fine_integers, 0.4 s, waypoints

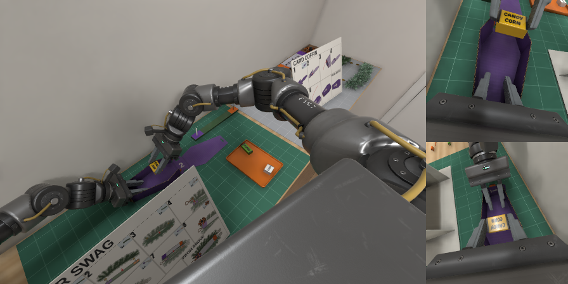R 539 -51 958, -8 66 -74, 99 11 0, 45. L 530 25 879, 9 -72 -69, -99 -12 -1, 30. Base. Head -31 51. Camera 113 -40 1549, 54 -33 -78, -52 -85 0
53856,-5129,95773,-16798,-18751,-6397,4498,52996,2526,87901,18597,-16601,7979,2980,0,0,0,-5496,8907

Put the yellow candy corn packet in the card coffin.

53673,-2436,90906,-16876,-18679,-6484,4014,52907,2691,87028,18679,-16638,7894,2984,-1,1,-1,-5488,8907
